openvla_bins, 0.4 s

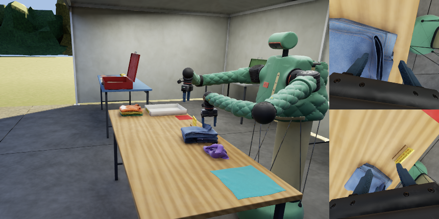R 170 -76 1876, -5 97 24, 52 -19 84, 59. L 324 115 1750, 4 96 26, 99 -6 8, 76. Base. Camera 644, 3 -97 -25

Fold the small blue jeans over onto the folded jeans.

124 126 130 130 119 122 137 153 135 132 128 128 128 175 128 128 128
